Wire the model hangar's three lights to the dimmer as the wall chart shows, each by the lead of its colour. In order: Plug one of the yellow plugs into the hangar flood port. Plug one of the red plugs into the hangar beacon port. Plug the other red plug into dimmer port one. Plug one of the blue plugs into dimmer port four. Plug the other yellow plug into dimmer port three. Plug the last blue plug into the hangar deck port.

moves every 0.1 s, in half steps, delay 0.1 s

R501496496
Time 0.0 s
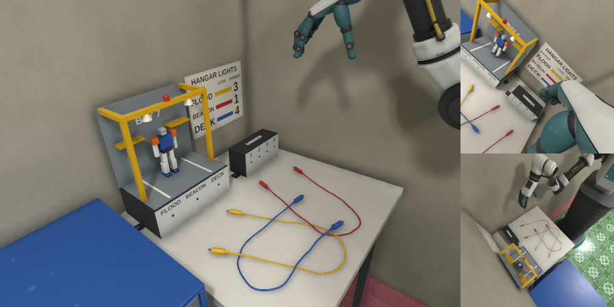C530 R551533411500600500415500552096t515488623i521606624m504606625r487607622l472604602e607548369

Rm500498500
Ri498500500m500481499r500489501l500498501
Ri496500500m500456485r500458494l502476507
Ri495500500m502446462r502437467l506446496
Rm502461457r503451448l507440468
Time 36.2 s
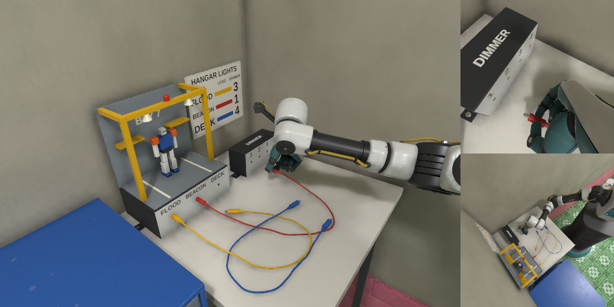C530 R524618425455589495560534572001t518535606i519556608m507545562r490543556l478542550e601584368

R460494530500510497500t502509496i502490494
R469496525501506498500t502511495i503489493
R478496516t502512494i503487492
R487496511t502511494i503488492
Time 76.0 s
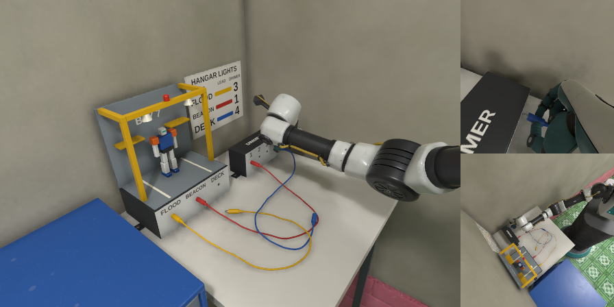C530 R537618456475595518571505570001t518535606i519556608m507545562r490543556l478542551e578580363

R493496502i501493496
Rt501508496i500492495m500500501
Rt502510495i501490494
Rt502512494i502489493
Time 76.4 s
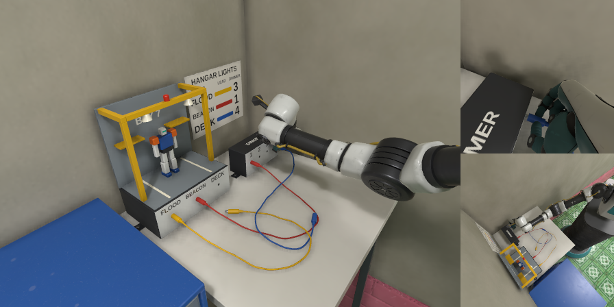C530 R536618457475595518571505570001t517535606i519556608m507545562r490543556l478542551e575580363

Rt503513493i503487492
R498494499t503515492i502484490
R493492500t503516491i500483489
R493492502502500501500i503484490
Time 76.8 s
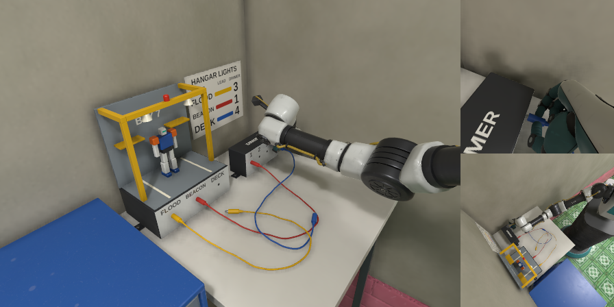C530 R536618457475595518571505570000t517535606i519556608m507545563r490543556l478542551e575580363

R490492503502500504500
hold
R492494501
R490494503
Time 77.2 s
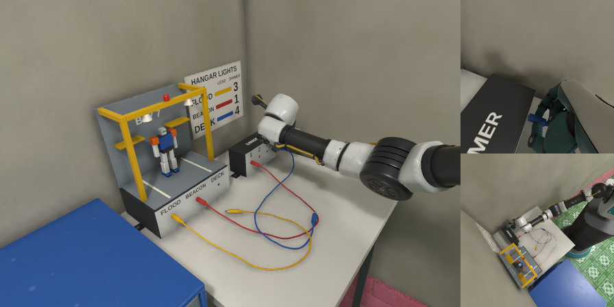C530 R535618457474595518571506570000t516535606i519556608m507545563r490543556l478542551e574579363

R489494505
hold
R489494505502498501500
hold
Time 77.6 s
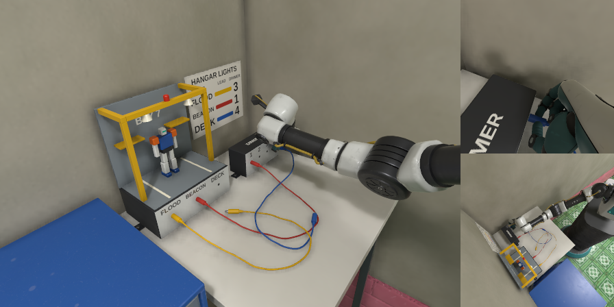C530 R535618458474595518571506570000t516535606i519556608m507545563r490543556l478542551e573579363

R488494503
R490494503
hold
hold
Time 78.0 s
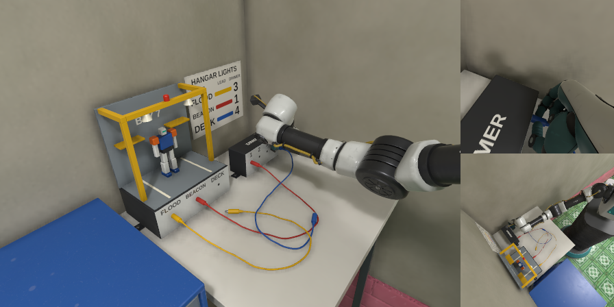C530 R534618458474595519571506570000t516535606i519556608m507545563r490543556l478542551e572578363

R500494497
R502494497
R504494495
R506494495
R506494495
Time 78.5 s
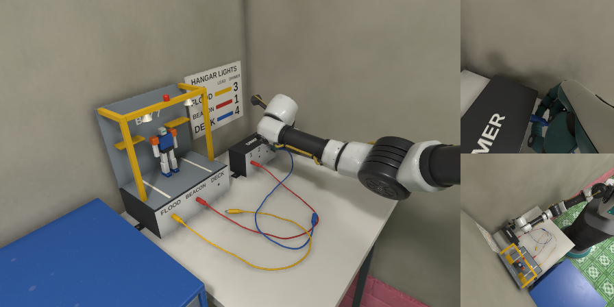C530 R534618458474595519571506571000t517535606i519556608m507545563r490543556l478542551e574579363

Rt504514492i503486491
Rt503510495i502490494m500500499
hold
Rt502512493i502488492
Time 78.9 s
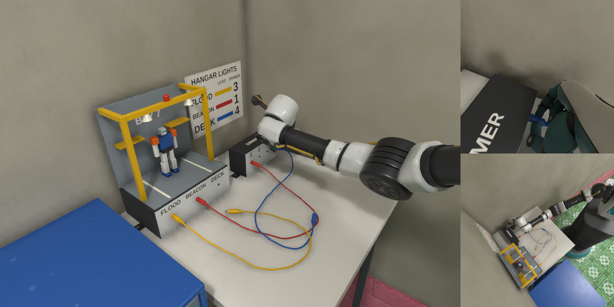C530 R535618458474595519570506571000t518535606i519556608m507545563r490543556l478542551e575579363

Rt501507497i501494497
Rt499500500i499499500m500500501
R502494497500498500500t500498500i499502500
Rt500496500i499504499
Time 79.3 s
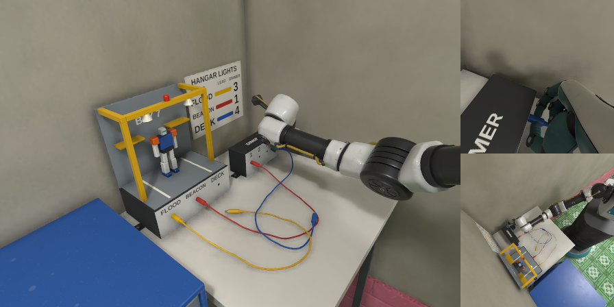C530 R535618458474595519570506571001t519534606i520556608m507545562r490543556l478542551e575579363

Rt499494498i498511499m500499503r500499502l500499501
R502496497502498501500t499492499m500499507r500497503l501497503
R505486494t499497500i498506500m500498507r500498506l500498504
R512466487502500501500m499500506r500499504l500500505
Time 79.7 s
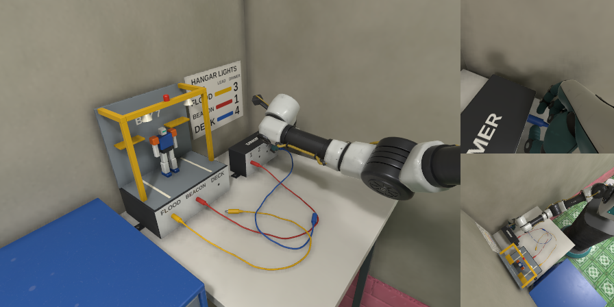C530 R535618458474595518570506572013t518527605i518566608m507544566r490541558l478541552e576579363

R520448470502500501500i500499500m499500505l501499505
R523442448502496501500r500500502l501499504
R520446425500490500500m500500502r500500502
R503460401498480499500r500500502
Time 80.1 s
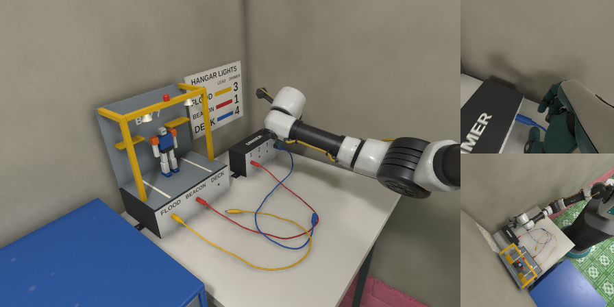C530 R537612455473594520569505572014t517527606i517567608m506543573r490540562l479539557e587580365

R480478381500472497500r500500502l500500501
R452498376500464497500r500500502
R430508382500462497500r500500502
R417514390500460497500
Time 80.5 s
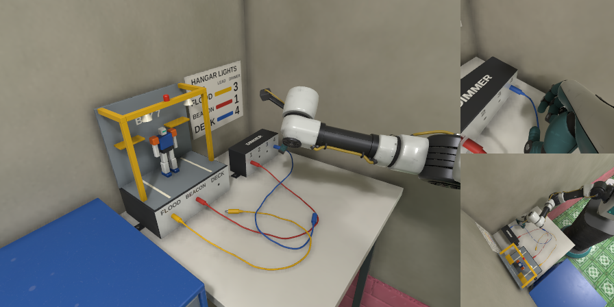C530 R537606436472594517559503581013t517527606i517567608m506543574r490540564l479539559e604580365

R410516392501460498500
R412516393501460498500
R416514399503460500500
R422514403503462500500
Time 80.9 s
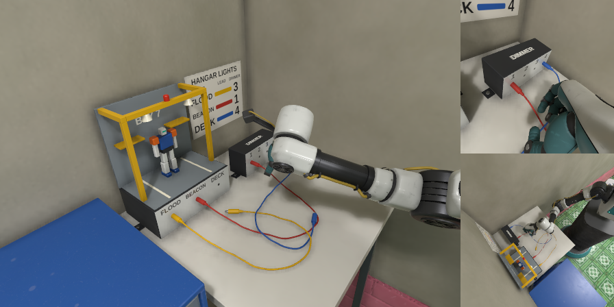C530 R520609411469595509533502594013t517527606i517567608m506543574r490540566l478539560e595595353

R431512415503468500500
R445508433502476501500
R461504454500482500500
R482502477
